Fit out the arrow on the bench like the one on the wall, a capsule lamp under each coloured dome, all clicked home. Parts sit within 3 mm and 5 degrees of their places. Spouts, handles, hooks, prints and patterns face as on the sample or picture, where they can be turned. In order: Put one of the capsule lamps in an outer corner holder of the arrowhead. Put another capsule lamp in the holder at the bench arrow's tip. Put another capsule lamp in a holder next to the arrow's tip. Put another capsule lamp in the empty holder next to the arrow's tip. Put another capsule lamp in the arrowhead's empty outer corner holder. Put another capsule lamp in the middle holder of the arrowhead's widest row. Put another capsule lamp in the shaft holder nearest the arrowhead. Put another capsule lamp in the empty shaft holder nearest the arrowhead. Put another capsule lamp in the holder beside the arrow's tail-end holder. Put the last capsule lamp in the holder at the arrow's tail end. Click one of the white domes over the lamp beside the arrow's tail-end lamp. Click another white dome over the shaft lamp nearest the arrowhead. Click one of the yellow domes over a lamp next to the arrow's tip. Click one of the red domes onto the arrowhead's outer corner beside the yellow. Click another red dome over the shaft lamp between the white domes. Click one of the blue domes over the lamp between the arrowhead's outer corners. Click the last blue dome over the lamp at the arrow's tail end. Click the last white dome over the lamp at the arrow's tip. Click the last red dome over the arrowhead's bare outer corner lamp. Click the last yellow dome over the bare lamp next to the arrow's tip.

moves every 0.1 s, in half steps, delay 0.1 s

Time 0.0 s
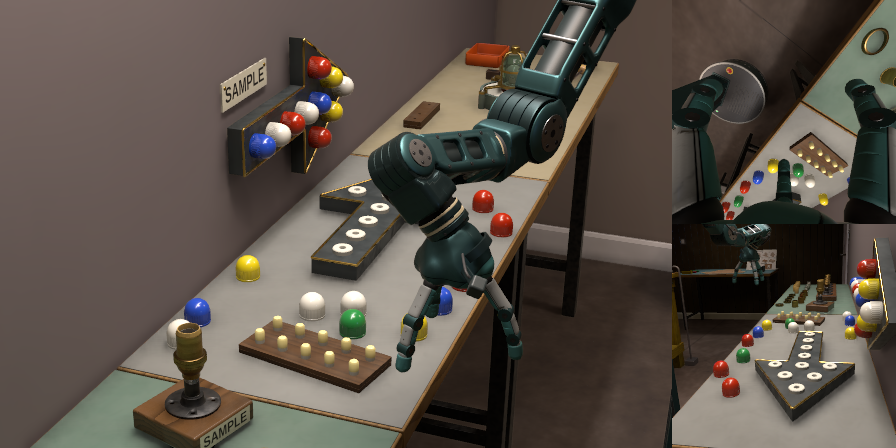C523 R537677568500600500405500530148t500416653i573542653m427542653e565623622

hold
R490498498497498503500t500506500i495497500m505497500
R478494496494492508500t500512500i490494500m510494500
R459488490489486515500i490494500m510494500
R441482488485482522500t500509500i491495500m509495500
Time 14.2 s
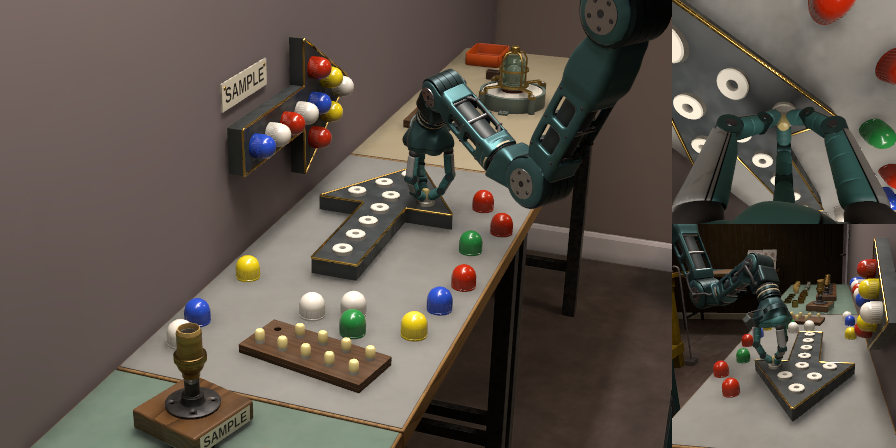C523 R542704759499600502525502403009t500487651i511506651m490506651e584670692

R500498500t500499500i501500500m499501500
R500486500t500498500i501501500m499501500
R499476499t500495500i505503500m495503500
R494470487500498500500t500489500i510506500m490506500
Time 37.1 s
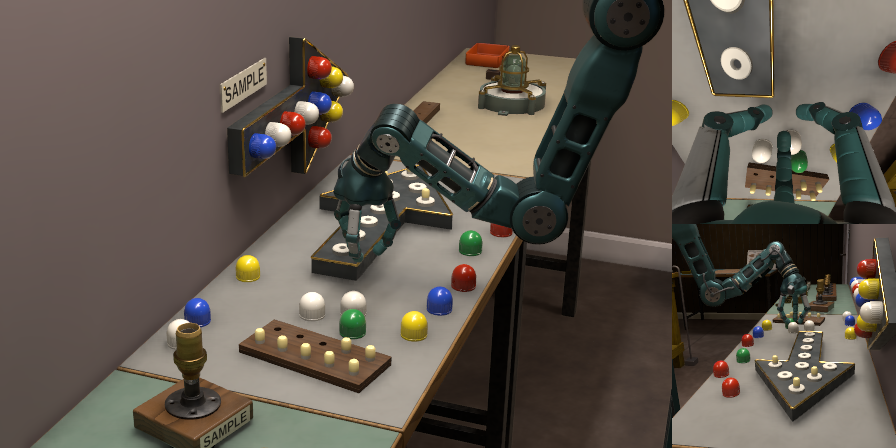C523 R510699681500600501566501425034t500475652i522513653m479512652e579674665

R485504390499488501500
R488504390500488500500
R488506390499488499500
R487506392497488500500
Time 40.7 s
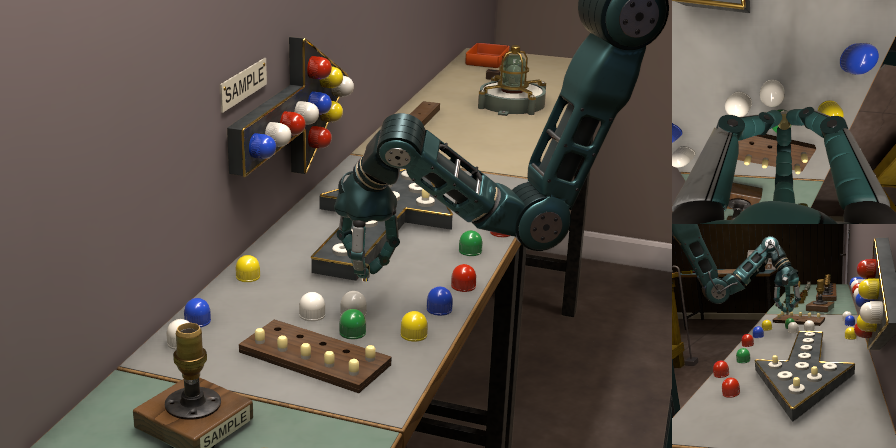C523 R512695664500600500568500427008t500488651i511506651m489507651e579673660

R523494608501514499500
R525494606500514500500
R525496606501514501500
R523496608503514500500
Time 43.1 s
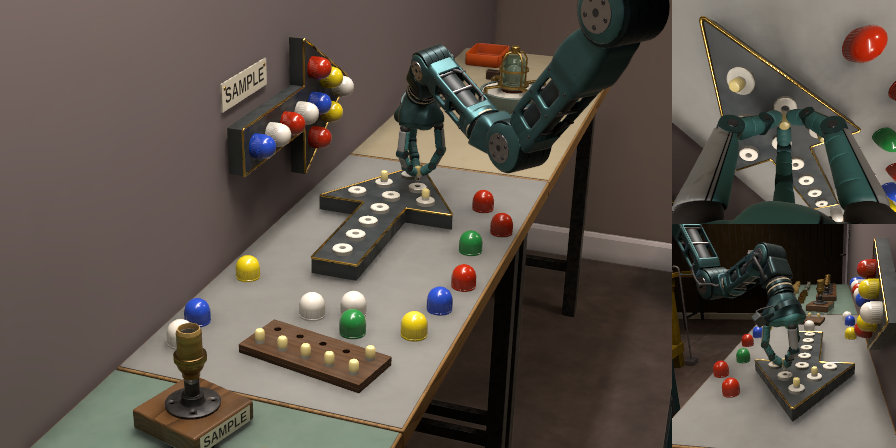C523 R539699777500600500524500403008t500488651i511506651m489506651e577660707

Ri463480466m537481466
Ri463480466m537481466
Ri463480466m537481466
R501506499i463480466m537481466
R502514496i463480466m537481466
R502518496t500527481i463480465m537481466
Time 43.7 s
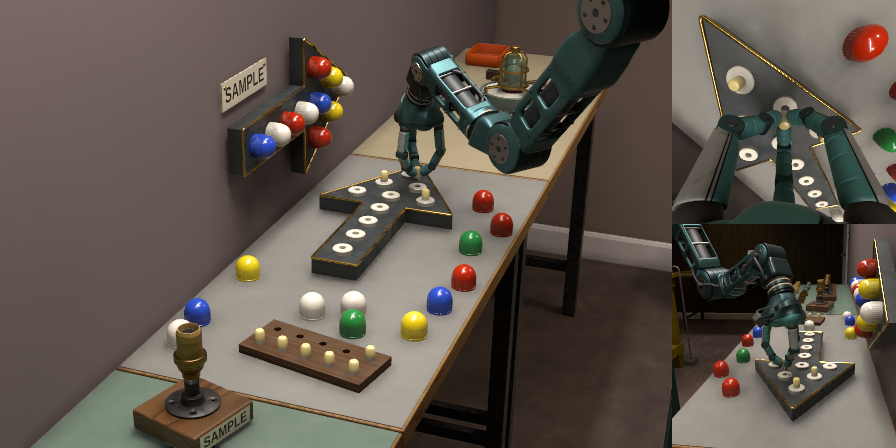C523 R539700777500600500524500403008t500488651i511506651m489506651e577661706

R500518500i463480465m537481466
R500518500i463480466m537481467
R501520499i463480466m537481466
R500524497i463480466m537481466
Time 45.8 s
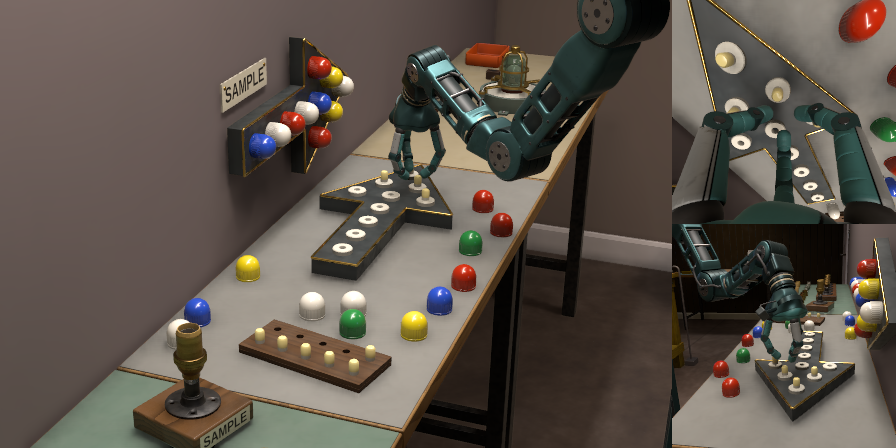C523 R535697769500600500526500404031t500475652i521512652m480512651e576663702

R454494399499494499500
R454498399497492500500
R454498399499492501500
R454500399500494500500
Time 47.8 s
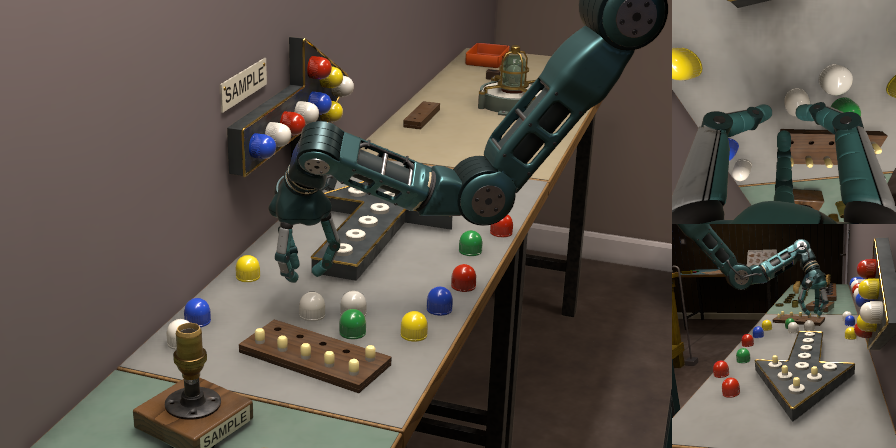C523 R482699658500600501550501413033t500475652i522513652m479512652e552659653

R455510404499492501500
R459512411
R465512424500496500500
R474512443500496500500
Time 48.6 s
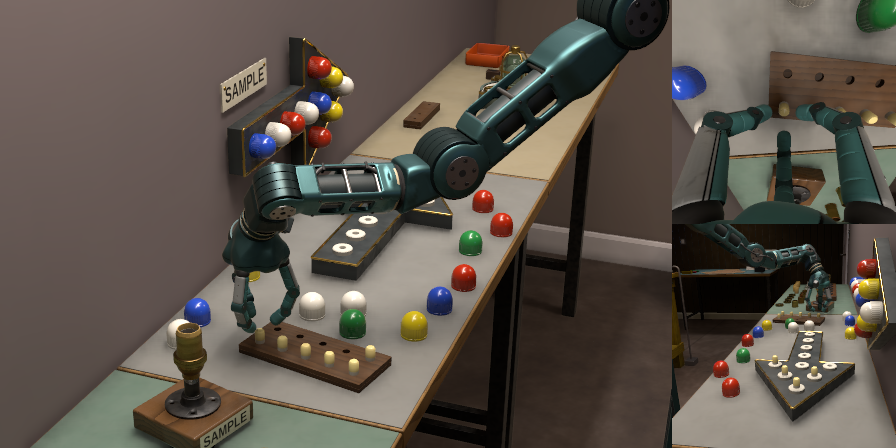C523 R469704631500600500556500417033t500475652i522513652m479512652e541643640

hold
hold
R503516503t500502500i499499500m502499500
R502530506t500504500i497498500m504498500
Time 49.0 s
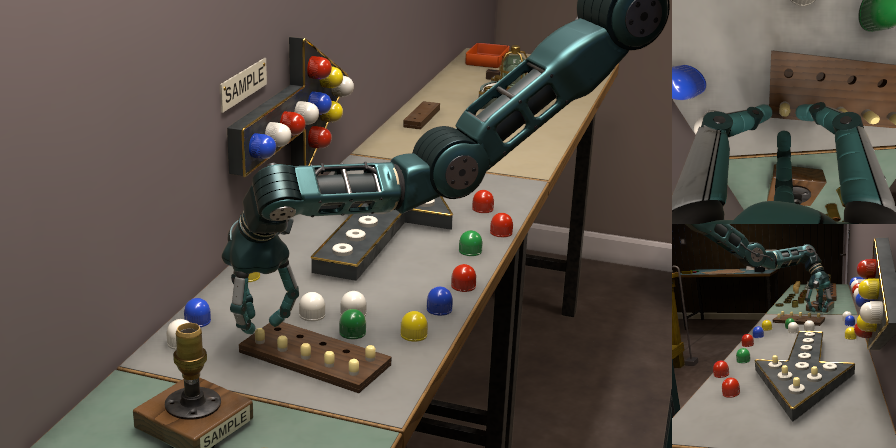C523 R469704631500600500556500417033t500475652i522513652m479512652e541644640

R501530504t500504500
R500518503t500504500i497498500m504498500
R500508500t500504500i497498500m504498500
Rt500504500i497498500m504498500
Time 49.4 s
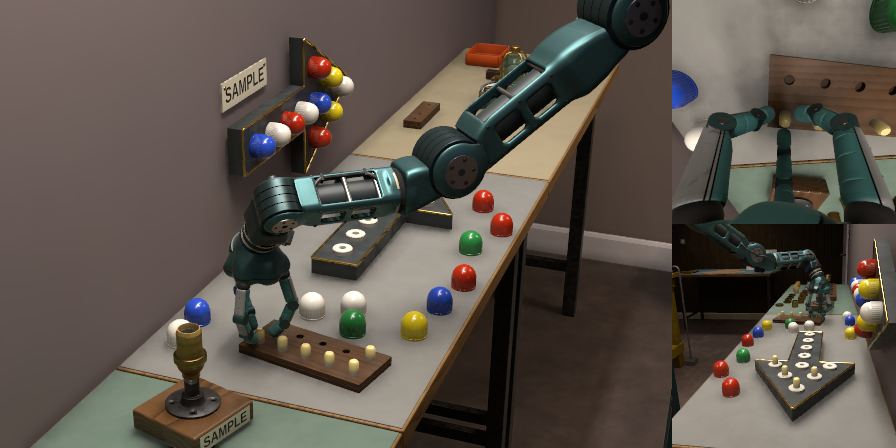C523 R470710632500600500556500417025t500480652i519511652m483510652e541644640

Rt500504500i497498500m504497500
R500500500t500504500i496498500m504497500
Rt500504500m505497500
R500498500t500504500i496498500m505497500
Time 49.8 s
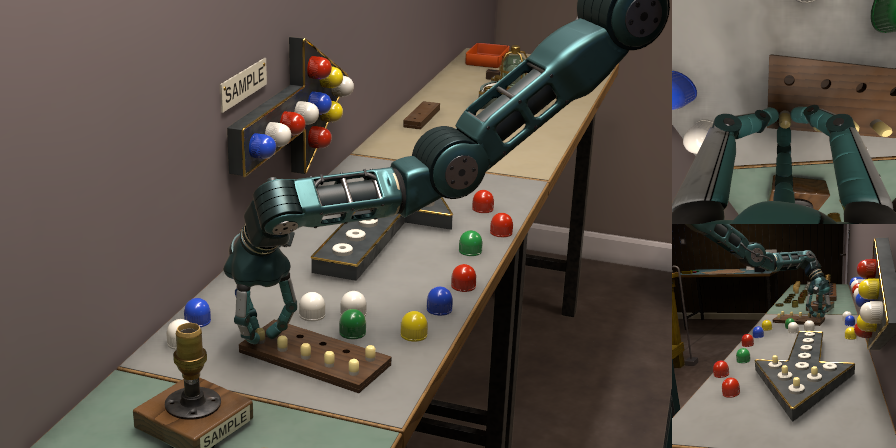C523 R470710632500600500556500417016t500484652i515509652m487508653e541644640

R500488500t500504500i496498500m500500499
R501480504t500505497i493496496m508495495
R504478520t500517490i478487485m524486483
R510480542t500522486i472484478m530482477
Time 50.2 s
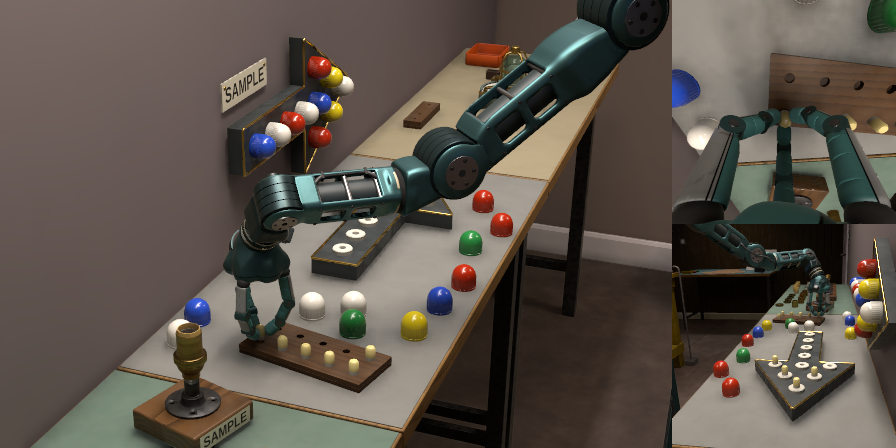C523 R470708632500600500556500417012t500487653i514508653m488507653e541644640

R517482565
R523486584500502500500
R527488597t500522486i471484478m529483477
R528488604501502499500t500521487i472484479m528484478
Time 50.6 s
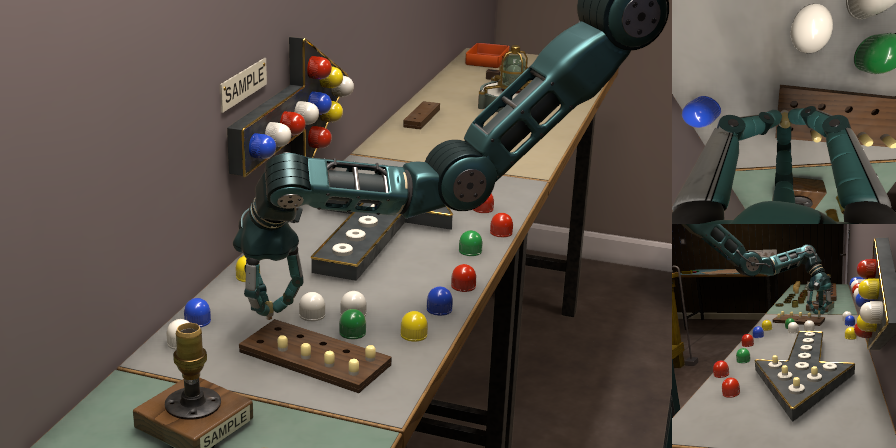C523 R473704645500600500555500417009t500488651i513507652m490506652e546652648

R529490605501502499500t500520488i473485480m527484479
R528490604500502500500
R528492604500502500500
R528492607
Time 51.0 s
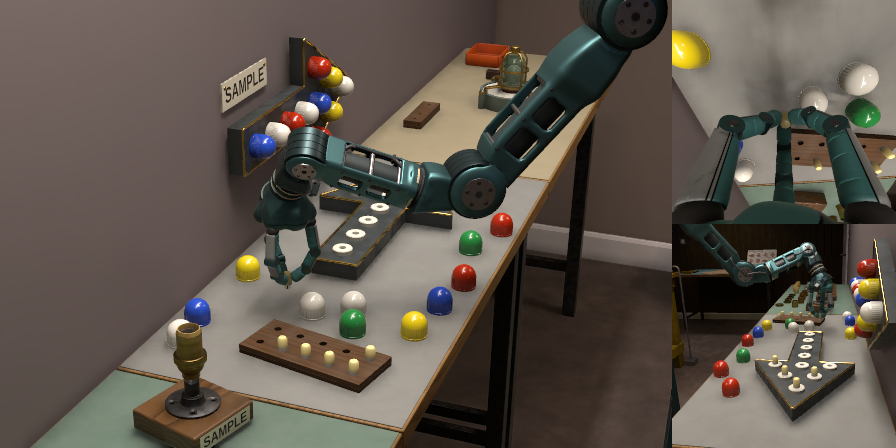C523 R479701667500600500554500416009t500488651i513507652m490506652e553660659

R528492604501502499500
R528492604
R528494604500502500500
R528494604500502500500
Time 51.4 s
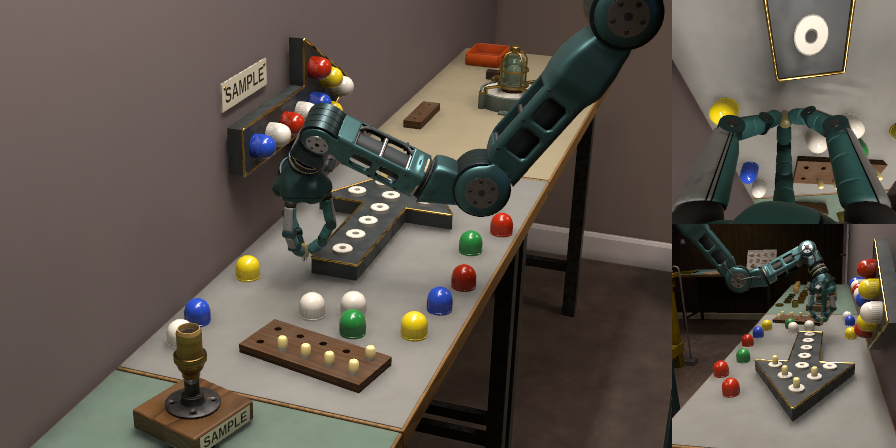C523 R486699693500600500553500415009t500488651i513507652m490506652e558663671

R526492605
R526492605503502500500
R528494604
R528494604500502500500
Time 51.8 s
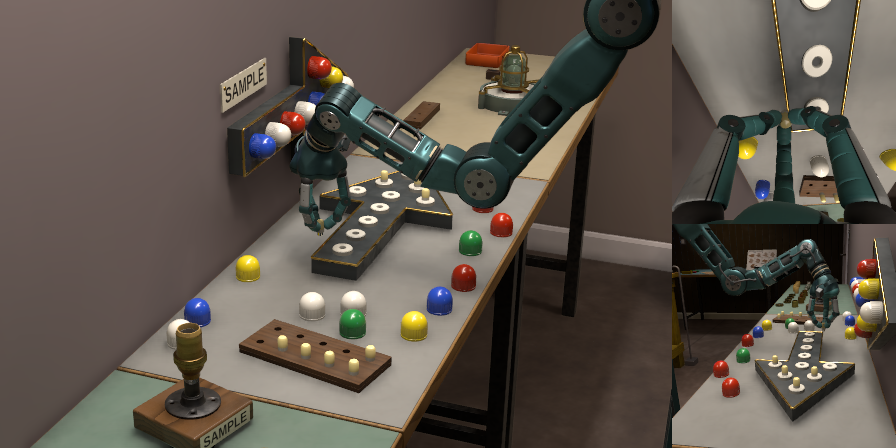C523 R492698713500600500552500414009t500488651i513507652m490506652e560663678

R529494605500504500500
R529496605
R528498607
R528496604
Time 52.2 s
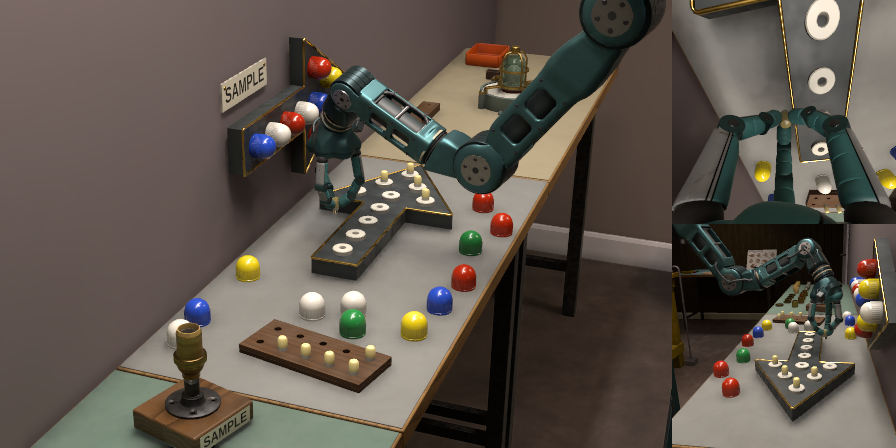C523 R498697735500600500550500413009t500488651i513507652m490506652e561661689

R528498604500502500500
R528500601
R526500592501502501500t500522486i471484477m529484477
R521502578t500524484i468482473m532482473
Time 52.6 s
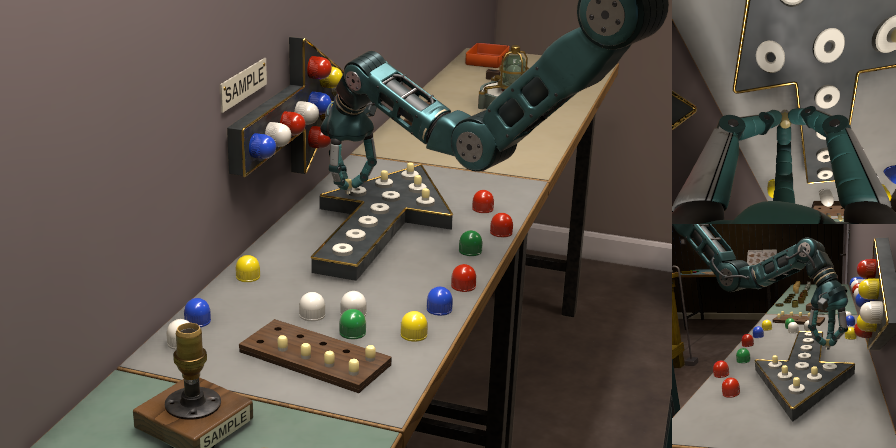C523 R505697760500600499549499413009t500488651i513507652m490506652e562654704

R515504559t500527482i465480469m535480469
R510508539t500524484i468482473m532482473
R506508519500502500500t500520488i472485479m527485479
R501504507
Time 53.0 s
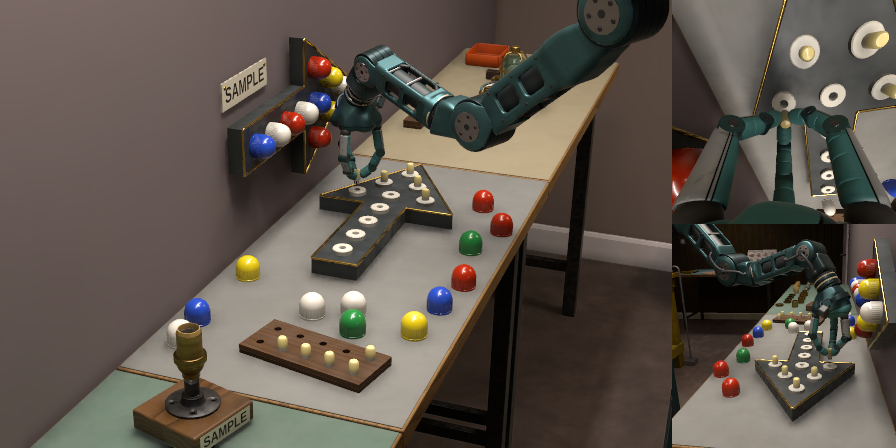C523 R508698771500600500549500413008t500489651i513507651m490506652e562651709

hold
R499500499503500500500
hold
hold
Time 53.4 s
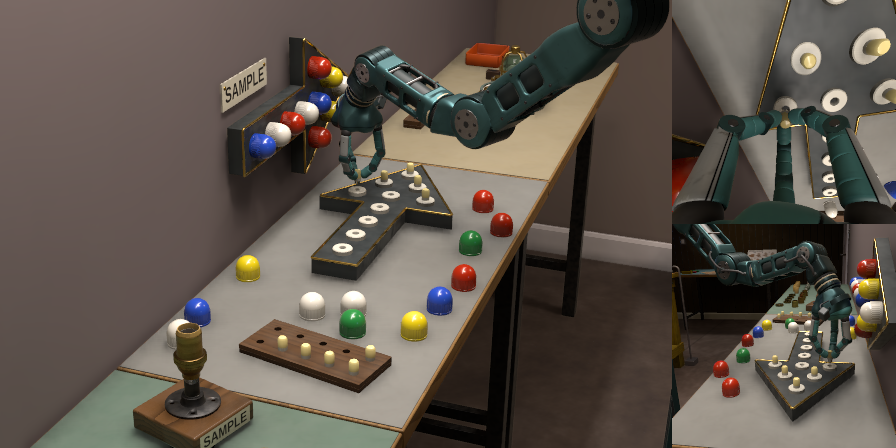C523 R508699772500600500548500412009t500488651i513507651m490506652e562650709

R500506497
R499514496
R499518496
R500518497m527485480
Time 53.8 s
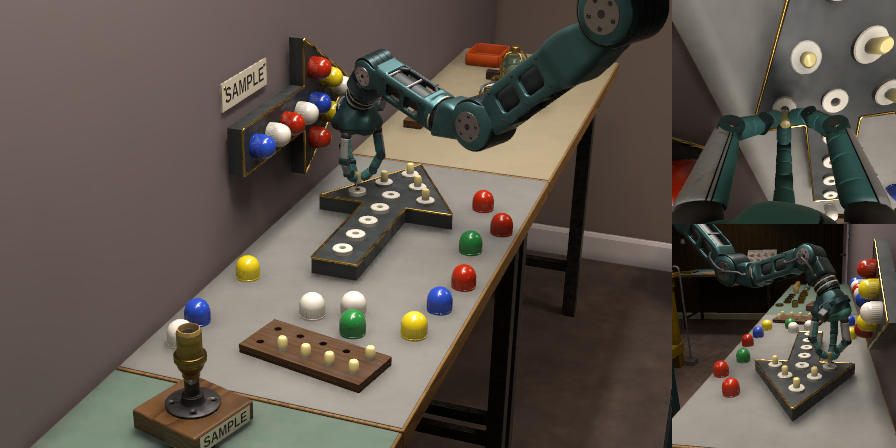C523 R508700772500600501548501412009t500488651i513507651m490506652e562651708

R501520499
R501520499
R502524496t500521487i470484477m529485478
R503534495t500524485i467482473m532483474
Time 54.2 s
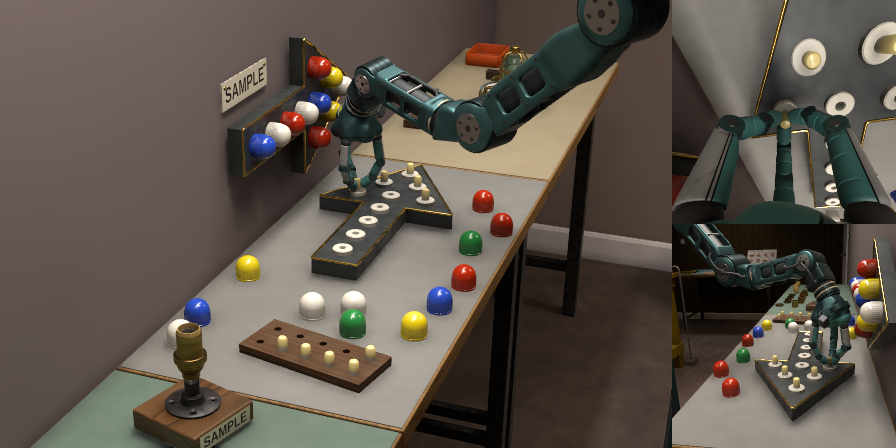C523 R508703772499600501548501412008t500488651i513507651m490506652e562651708

R505542493t500527482i465480469m535481469
R505550493t500528480m536479466
R505550493
R506548492
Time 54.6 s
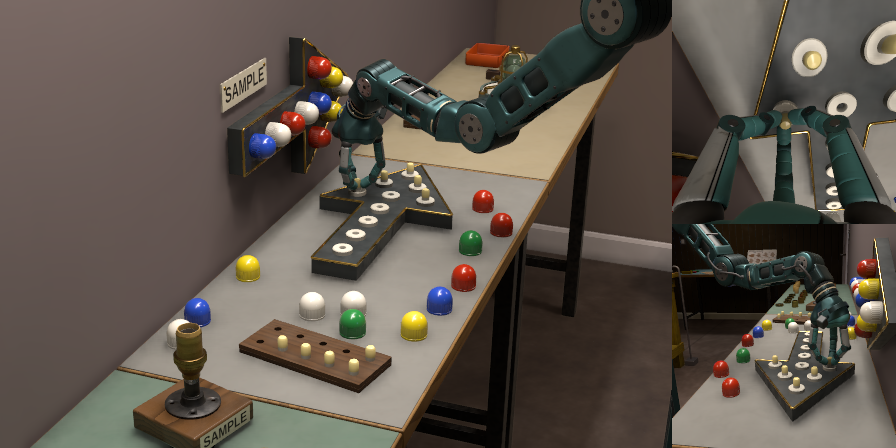C523 R508704772498600503548503413008t500489650i513507650m491505651e562652708

R506548492493500495500
hold
hold
R503528495t500522487i471484480m528484478
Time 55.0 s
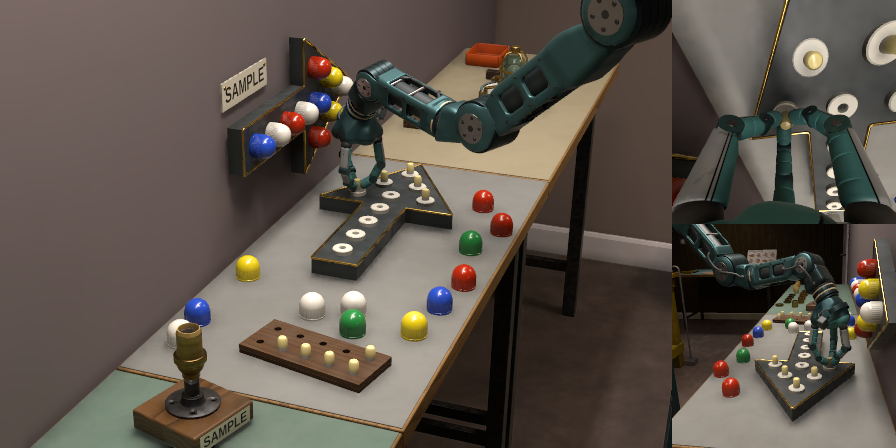C523 R508704772498600503548503413008t500489650i513507650m491505650e562651708

R503512497t500508496i489494495m511494494
R501506499t500500499i500500501m501500500
R500500497t500499500i501500500m499500500
R500488497t500499499i501501499m499500499
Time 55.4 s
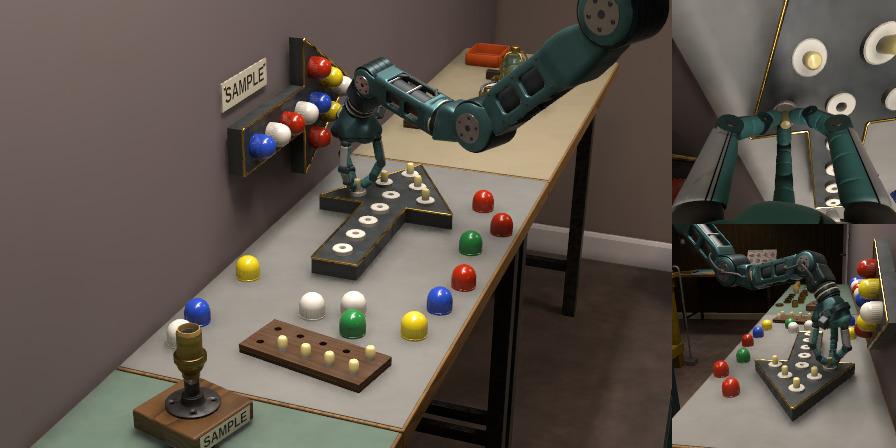C523 R508703772500600500548500412012t500486651i514508651m489506651e562651708

R500476497t500499499i501501499m499501499
R501468486500498500500t500495500i505503500m494503500
R502470466500496500500t500491501i507504501m490506501
R503486434500494500500t500491502
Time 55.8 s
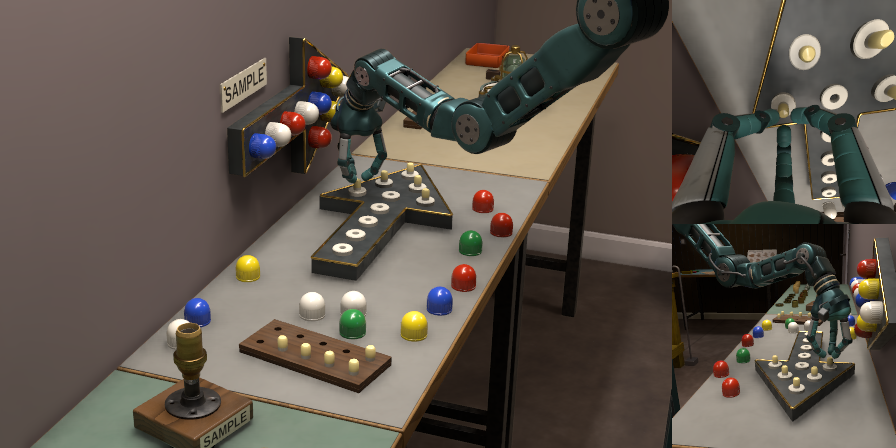C523 R508699770500600500549500413018t500483650i517510651m487508651e562652708

R503496407500492500500i503502501m494504501
R502502391500490500500t500497501
R504502387499490499500
R506504386499492499500
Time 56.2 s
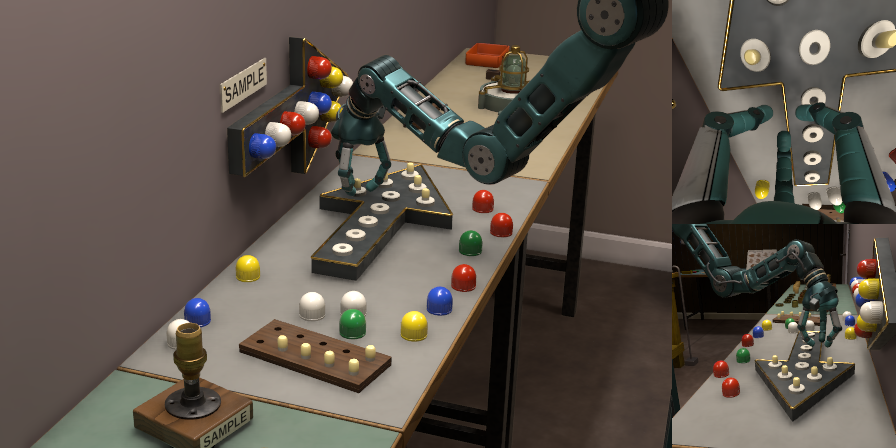C523 R509698746500600501555501417033t500475652i521512652m479512652e567663693

R504504387499492499500
R504502387499490499500
R504502387499490499500
R504504387497492500500
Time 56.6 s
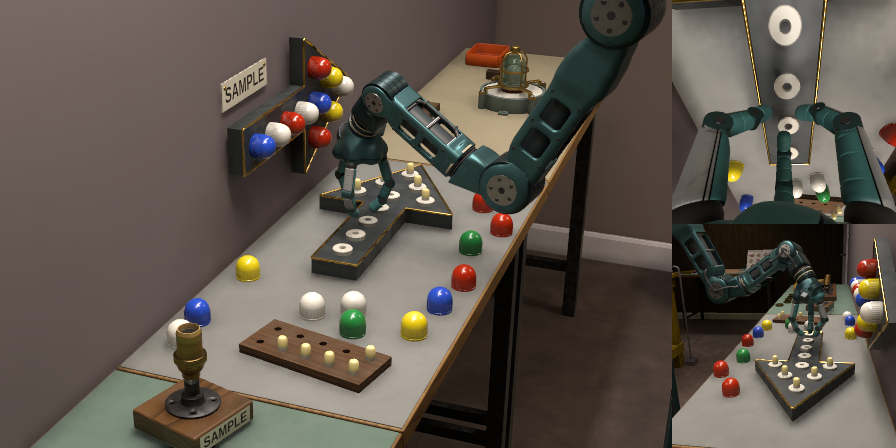C523 R510698721500600501561501421033t500475652i521512652m479512652e573670680

R503504385497492500500
R503504385500490500500
R504502387500490500500
R504502387499490499500
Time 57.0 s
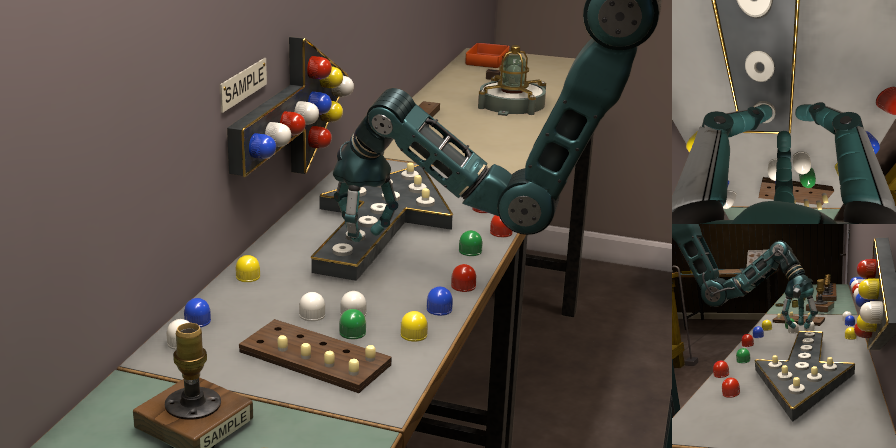C523 R510699700500600501566501424033t500475652i521512652m479512652e577672672

R504504387499490499500
R504504387499490499500
R504504387497492500500
R504504387497492500500
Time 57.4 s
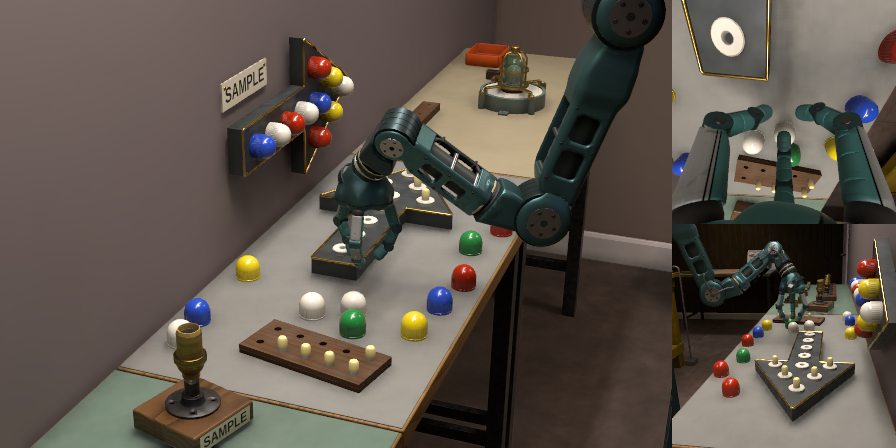C523 R511699672500600501571501430033t500475652i521512652m479512652e581674662

R503506385499490499500
R501506387500490500500
R503506388499492501500
R503506388497492500500
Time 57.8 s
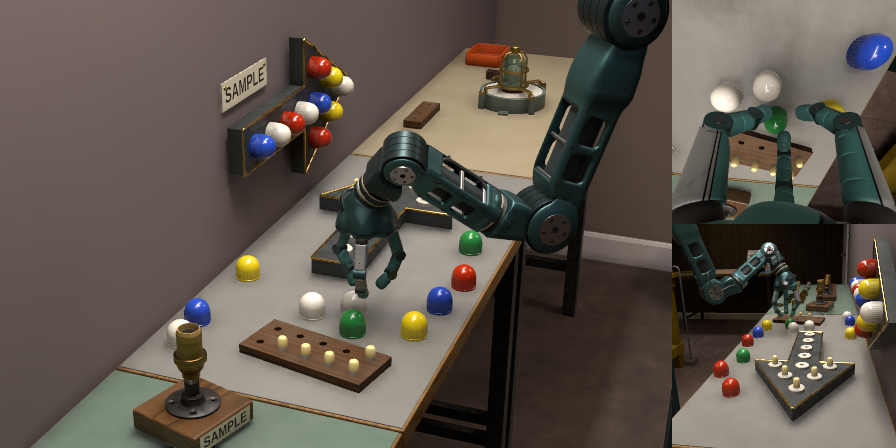C523 R511700650500600501575501434033t500475652i521512652m479512652e580674657

R503506388499490499500
R503508398499490499500
R504508411499492501500
R503510434
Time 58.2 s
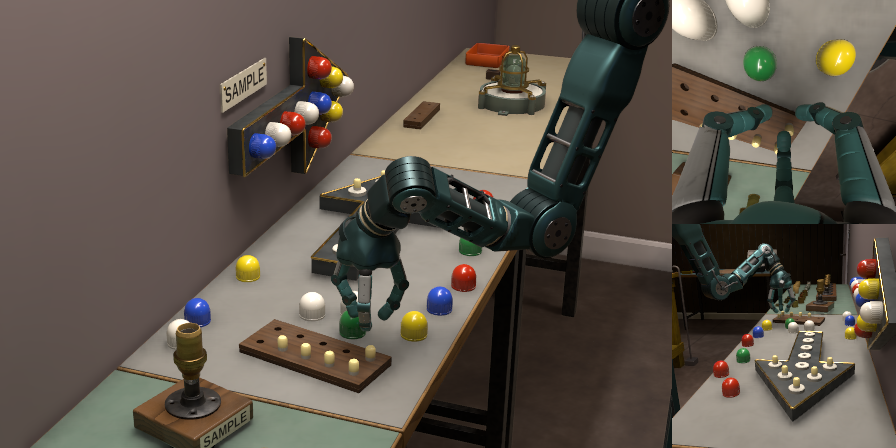C523 R512702625500600501580501440033t500475652i521512652m479512652e577671646

R501512456499496499500
R500508479499498499500
R500506494
hold
